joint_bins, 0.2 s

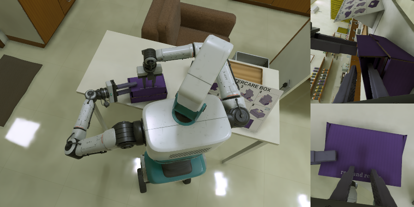R joints 107 -2 -102 85 -71 80 -97, 399 80 137, 0 0 -100, 0 -100 0, 39. L joints 4 54 -16 101 -44 60 -158, 421 160 109, 19 -97 -14, -38 6 -92, 27. Torso joints 390. Base. Camera -212 207 1165, 42 -12 -90, -18 -98 5

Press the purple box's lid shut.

128 128 128 128 128 128 128 78 121 134 138 123 136 138 122 53 128 128 128 128
